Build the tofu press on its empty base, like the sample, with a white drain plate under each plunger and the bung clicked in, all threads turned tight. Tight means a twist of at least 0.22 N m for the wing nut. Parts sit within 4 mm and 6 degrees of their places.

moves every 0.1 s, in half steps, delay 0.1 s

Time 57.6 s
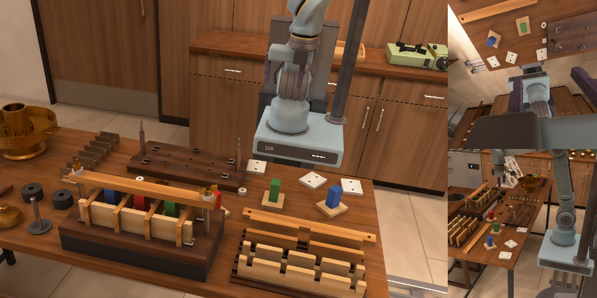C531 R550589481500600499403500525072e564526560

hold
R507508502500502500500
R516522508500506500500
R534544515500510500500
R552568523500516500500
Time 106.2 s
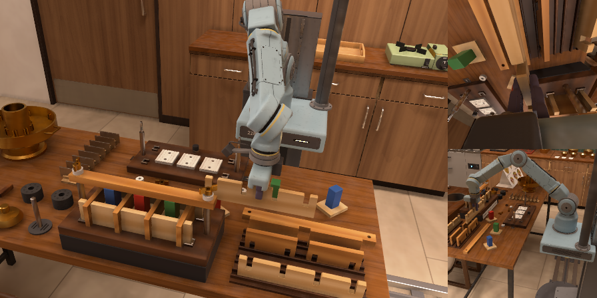C531 R526641439500600499475499403011e527552508

R425498594
R425500596
R425500596
R425506594
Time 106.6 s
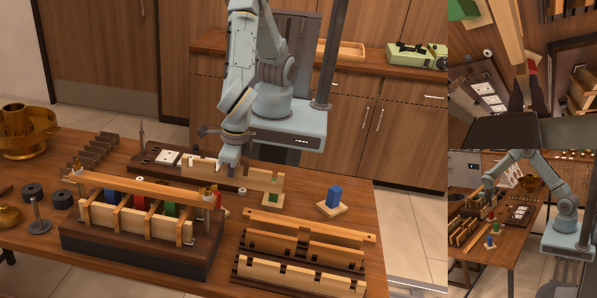C531 R509641460500600499475499403011e518541522

R425512594
R426520595
R428526594
R429530588
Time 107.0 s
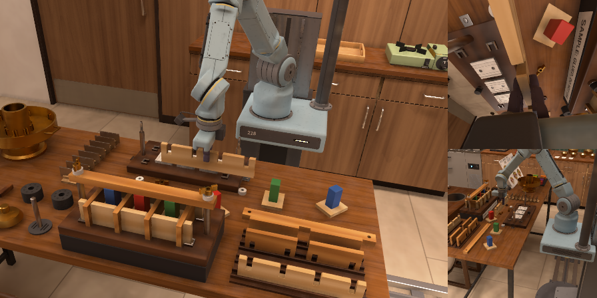C531 R493644481500600499475499403011e509536535

R429532588
R442532576
R456530558
R474526535
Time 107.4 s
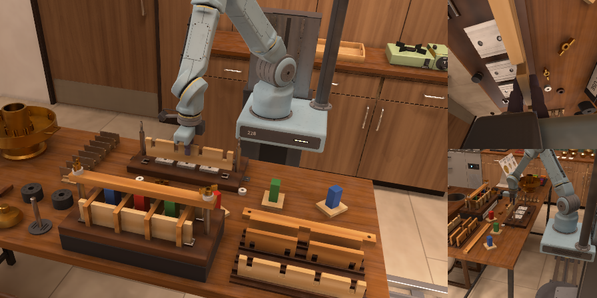C531 R480651498500600499475499403011e500536543

R489520516
R497512502
hold
R500500500499500498500
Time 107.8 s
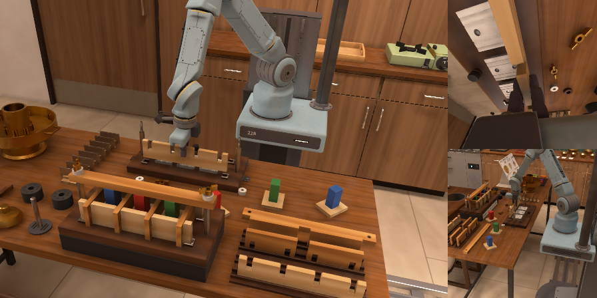C531 R477655501500600500475499403011e497538544

hold
hold
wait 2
R502502499
R500506497
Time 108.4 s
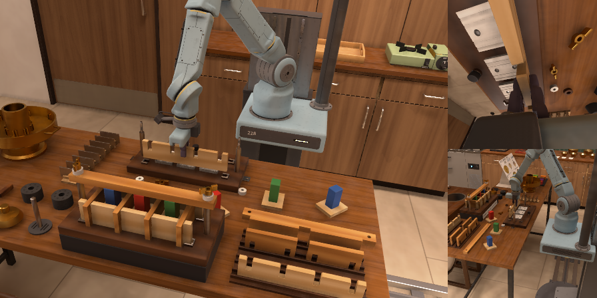C531 R477655502500600499475499403011e496538545

R502510499
R500514500
R500518500
R500520500
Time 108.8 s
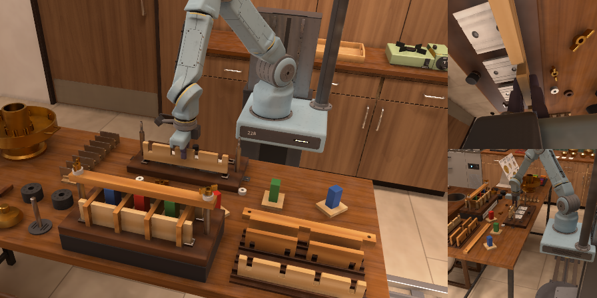C531 R477657501500600499475499403011e496539543

R500516500
R500510500
R500508500501500502500
hold
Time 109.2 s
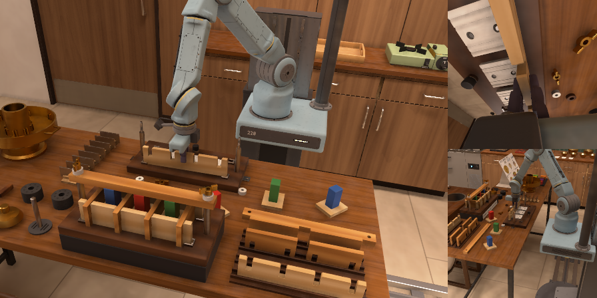C531 R477660501501600499475499403011e494541542

hold
hold
R500502500500500497510
R500502500500500497507
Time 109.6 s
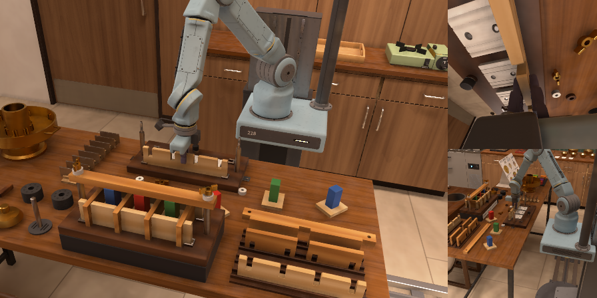C531 R477661501500600499475499403011e495541541

hold
R500500500
hold
hold
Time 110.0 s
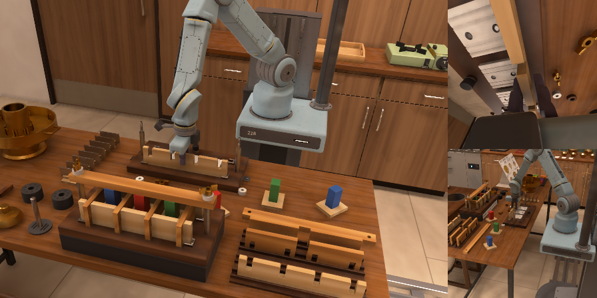C531 R477661501501600500475500403018e494542541

R501482502
R501462502
R501438502
R504426492
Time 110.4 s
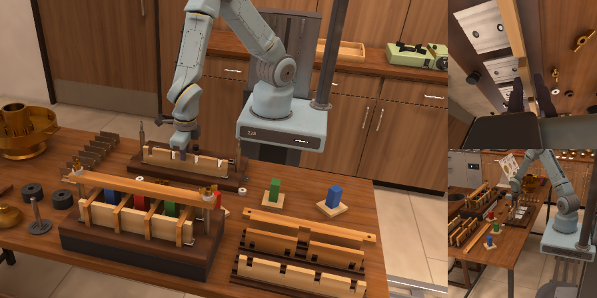C531 R478655502501600500476500403018e496539544

R519440468498500501500
R537466442498500501503
R555482416496500501500
R567488400496500501500
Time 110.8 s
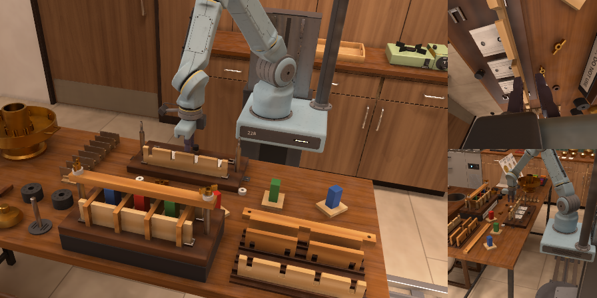C531 R483644493500600498475498403021e502534546

R571492392496500501500
R571494392494500502503
R571496392494500502500
R572498393494500502500
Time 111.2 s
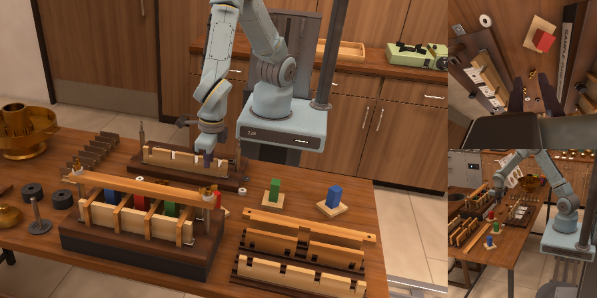C531 R498642469499600494476494403024e509537533

R571502392
R571502392494500502503
R571504392494500502500
R570506393494500502500
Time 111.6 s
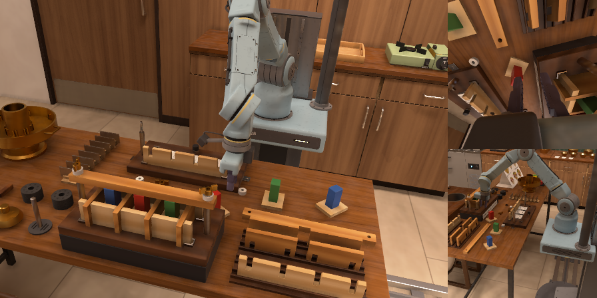C531 R514642446498600491476490404027e518545519

R571514392494500502500
R571522392494500502504
R568528397494500502500
R564534399494500502500
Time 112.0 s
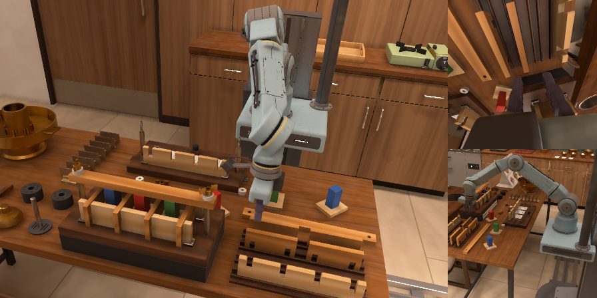C531 R529646422497599487476486404031e528558504

R560534407494500502500
R551532422496498501500
R537522442496498501500
R522516463
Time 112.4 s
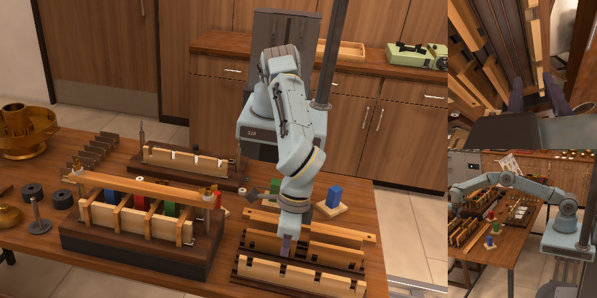C531 R542652403496599484477483404031e540579491

R510506483
hold
R499500498
hold
hold
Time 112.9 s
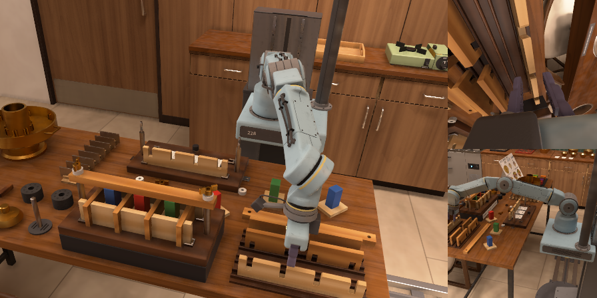C531 R544654400496598483477482404031e543588488

hold
R516506495
R530516490499502498500
R529536488
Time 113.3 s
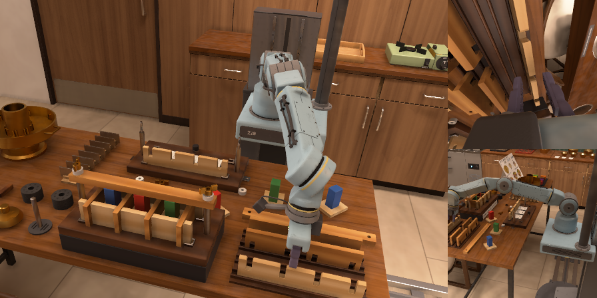C531 R546654399496598483476482404031e544589488

R516546488
R507544490
R501532492
R499516496
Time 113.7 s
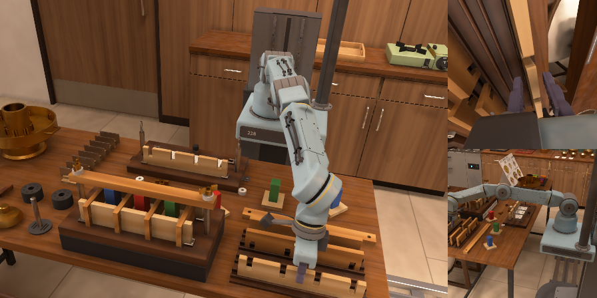C531 R549663397496598483476482405031e548598486

hold
hold
R500500500500500500469
hold
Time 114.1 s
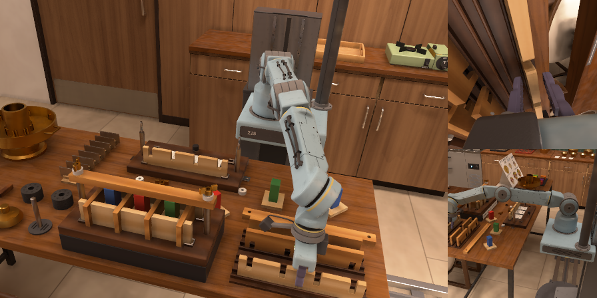C531 R549664396496598482476482405031e548601485

hold
hold
hold
hold
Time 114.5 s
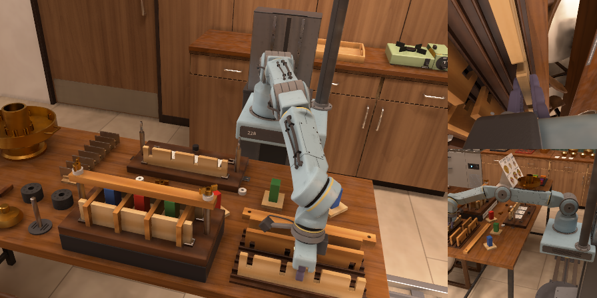C531 R549664396496598482476482405011e548601485

hold
hold
R501484502
R501462502
R498426507
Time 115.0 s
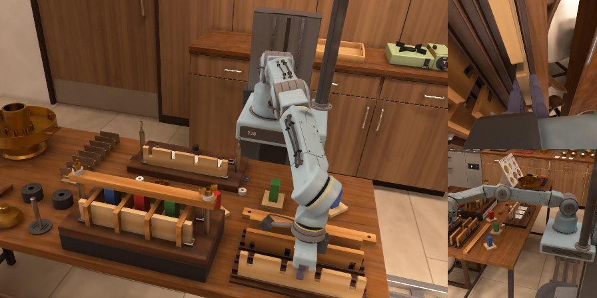C531 R549662396496598483476482405011e548600485

R492400513502500499500
R489384518503500500500
R487376522503500500500
R485376526504500499500
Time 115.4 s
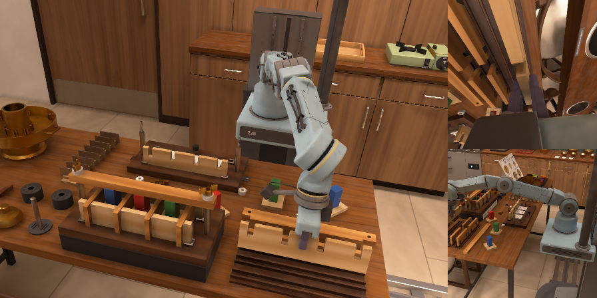C531 R548640399496599483476483404011e547587488

R482380529
R477400542504500499500
R470420557504500499500
R462442566
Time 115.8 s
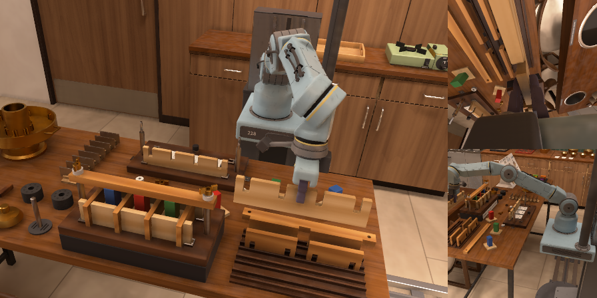C531 R543617408497599486476486404011e545570494

R460468573502500499500
R459484578504500499500
R452490589
R444494602
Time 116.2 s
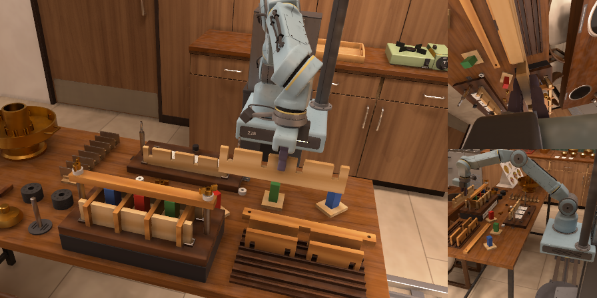C531 R535610424497599488476488404011e537549508

R438498614503500498500
R439498616
R440500613504500499500
R440498613504500499500
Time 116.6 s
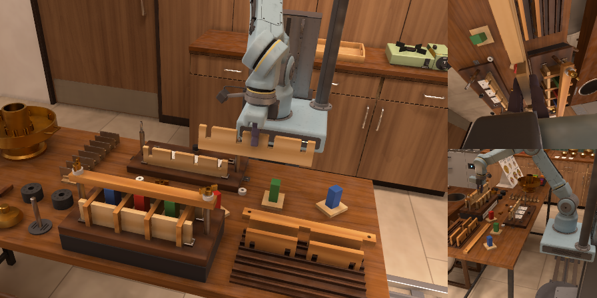C531 R522610448498599489476489404011e530533527

R440498613504500499500
R438498614504500499500
R440498613504500499500
R438500614504500499500
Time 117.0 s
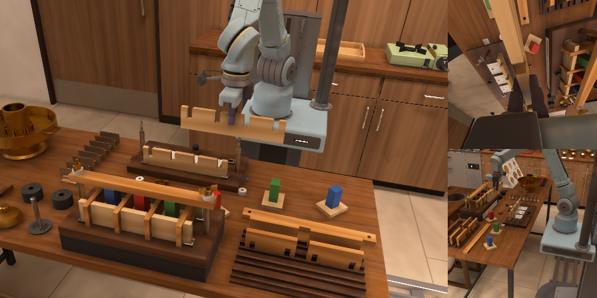C531 R508610473498600492475492403011e527523544

R440500613
R438500614504500499500
R440512610504500499500
R441532604504500499500
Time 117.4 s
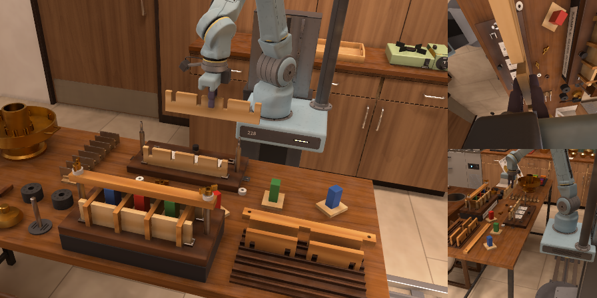C531 R495611498499600494475494403011e528518560

R452562589504500499500
R464590569504500499500
R473612550504500499500
R479620538
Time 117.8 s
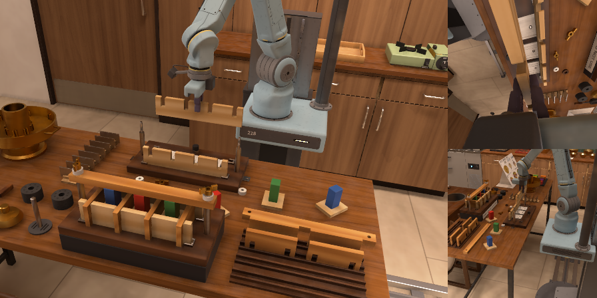C531 R486626515500600498475498403011e523518563

R484614529503500500500
R488602524
R494576515
R497550510500500500500
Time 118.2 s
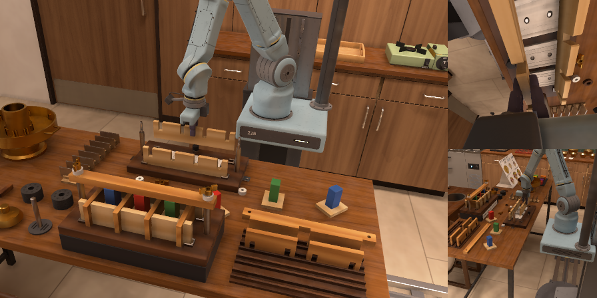C531 R482650522500600499475499403011e508527554

R500522503
R500508500
hold
hold
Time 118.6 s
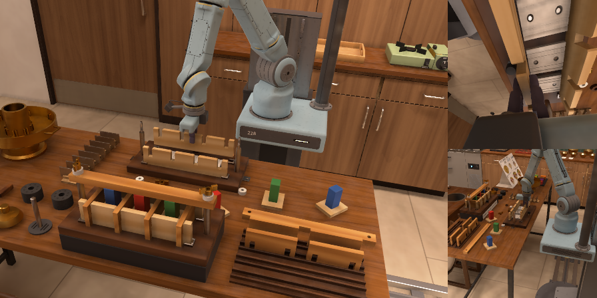C531 R482655522500600499475499403011e504531550

hold
R500502500
R500506500
R500510500
R500514500
R501518502
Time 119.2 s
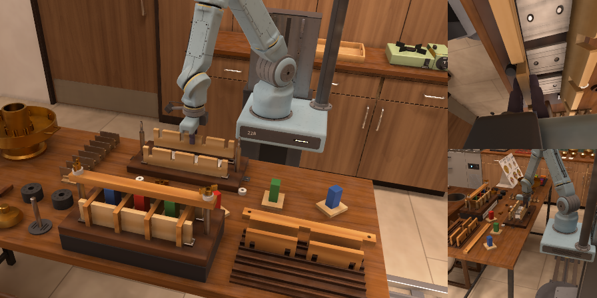C531 R482656522500600499475499403011e503532549

R500520500
R500516500
R500512500
hold
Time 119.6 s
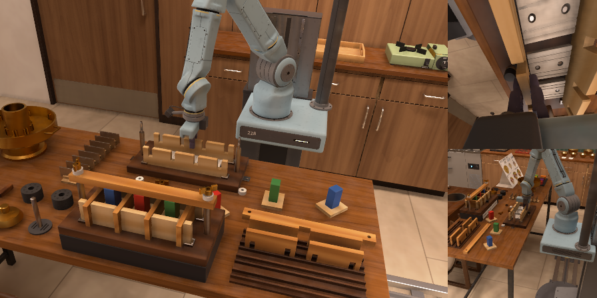C531 R482660522500600499475499403011e501534547

hold
hold
R500500500500500500510
R500500500500500500507
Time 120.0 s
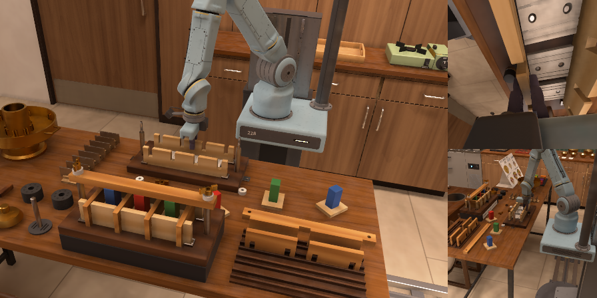C531 R482660522500600499475499403011e501534546

hold
hold
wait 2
R501484502
R501464502
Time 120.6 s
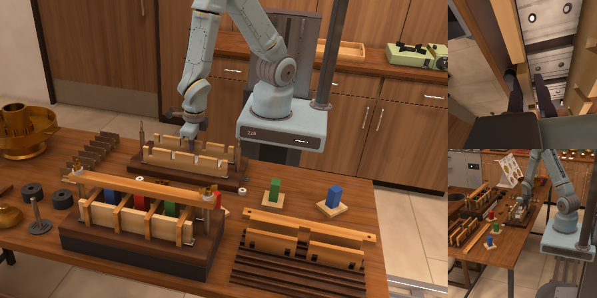C531 R482660522500600499475499403018e501534546

R500438500500502500500
R504426495500506500500
R514444479500520500500
R526466458502538499500
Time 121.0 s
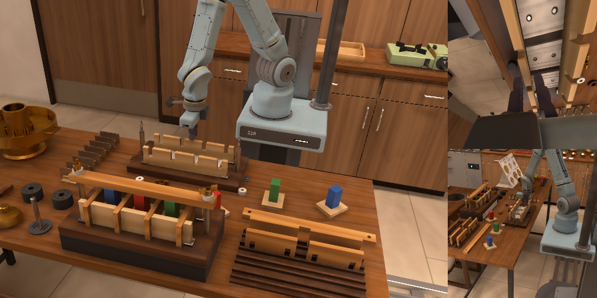C531 R483649522500600499473499404018e507527554

R540484437502556499500
R552490423501570502500
R559492416501576502500
R556492415500578500500
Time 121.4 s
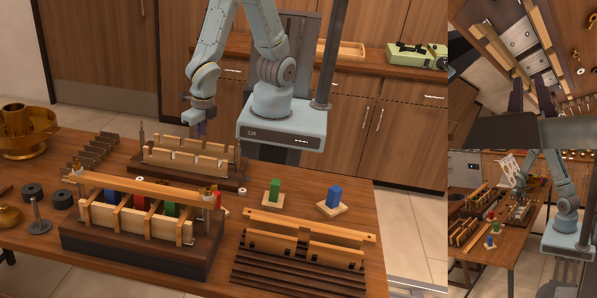C531 R491644510500600500438500422018e517526547

R555494416500578500500
R559496416500578500500
R558500417501578502500
R556500415501578502503
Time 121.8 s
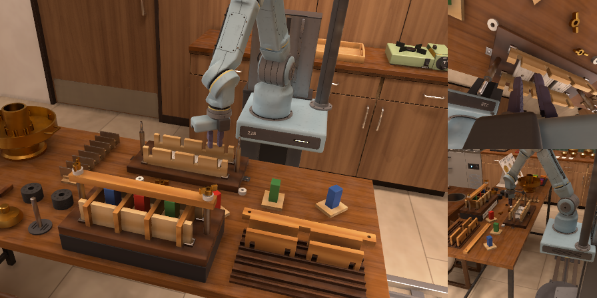C531 R503642492500600500405500469018e528528535

R558500414500578500500
R558502417500578500500
R556502418500578500500
R556504415500578500500
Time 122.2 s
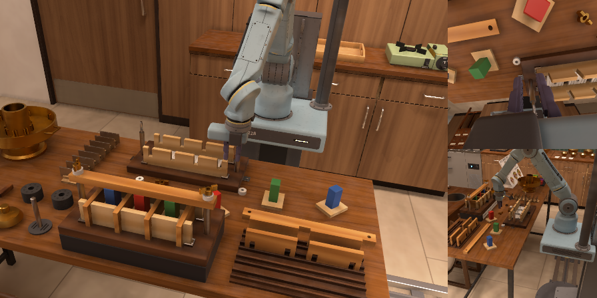C531 R516642473500600500404500527021e541534523

R556506415500578500500
R556512418498578501500
R554518419498578501500
R554524419500578500500
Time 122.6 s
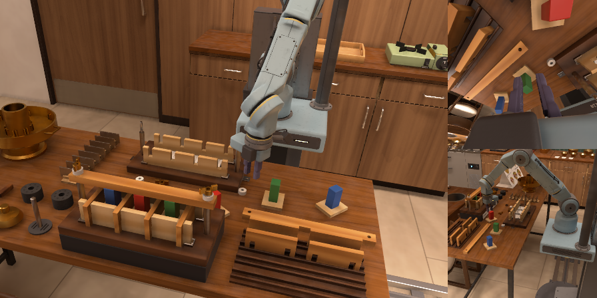C531 R528643455500600500435500576021e554543513

R554530419500578500500
R554530422498576501500
R550528430498570501500
R542526439500560500500
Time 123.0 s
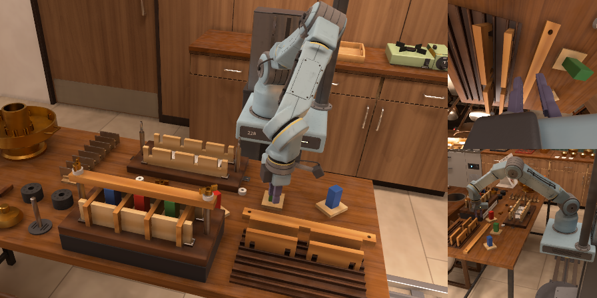C531 R539649437500600500488500599021e567558502

R528518457499544498500
R515510474497528500500
R507504490
R502502496500502500500
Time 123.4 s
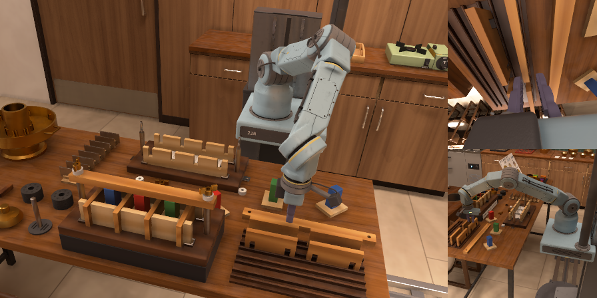C531 R546653427500600500523500597021e572569497

hold
hold
hold
R481506504
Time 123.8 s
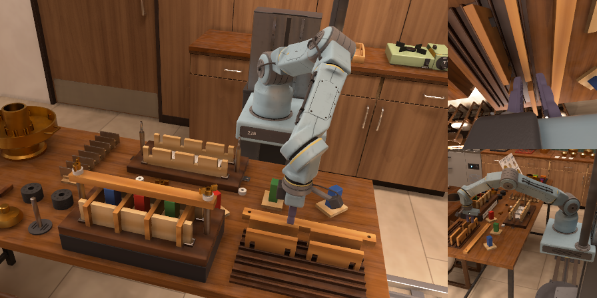C531 R547653427500600500524500597021e572569497

R465516506500502500500
R465534506
R476550505500502500500e493526488
R488546504e500524490
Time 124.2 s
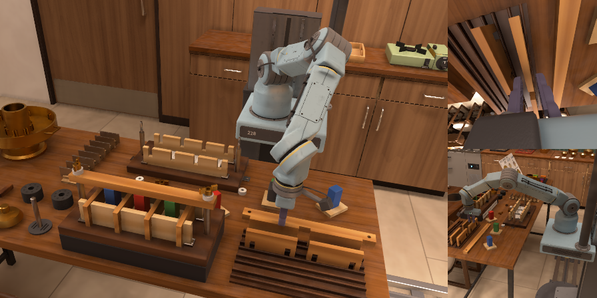C531 R541657428500600500525500597021e569571495

R496532505
R500514503
R501504502
hold
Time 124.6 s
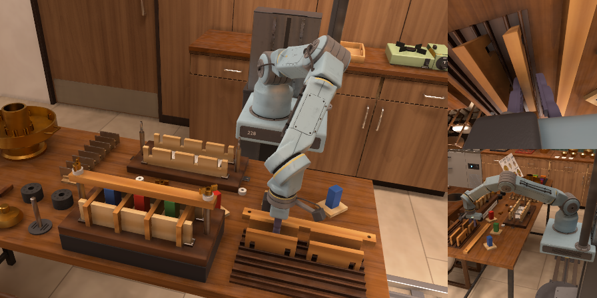C531 R540664429500600500525500597021e569575494

R500500500500500500479
hold
hold
hold
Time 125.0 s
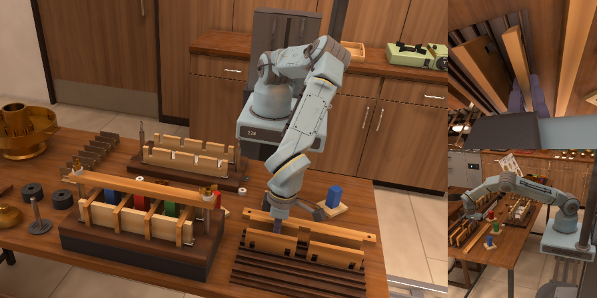C531 R540664429500600500525500597011e569575494

hold
hold
hold
hold
R500484500
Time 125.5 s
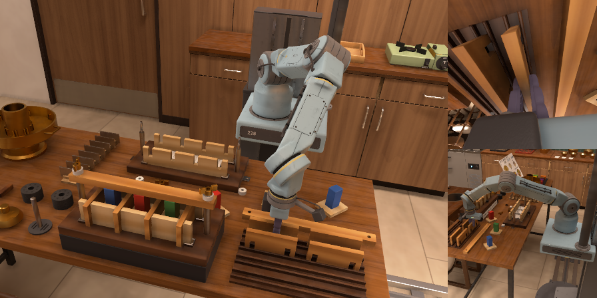C531 R540664429500600500525500597010e569575494

R500466500
R496442505500502500500
R488428511500506500500
R466430531500518500500
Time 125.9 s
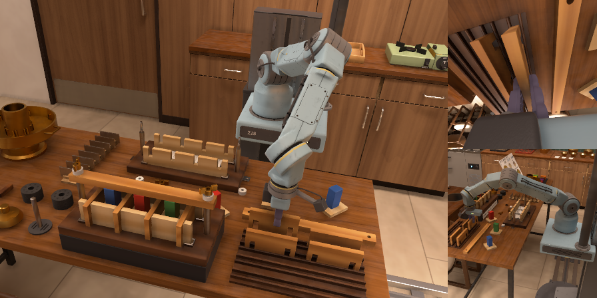C531 R539655429500600499526501596010e569570496

R444444555500530500500
R427450570500538500500
R419454576500542500500
R418464577500544500500
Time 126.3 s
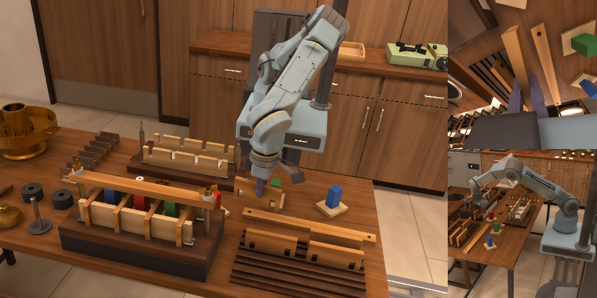C531 R526643442500600499548501588010e567558502

R414472582501546502500
R412480583501544502500
R412488583500544500500e472480513
R411496584502544499500
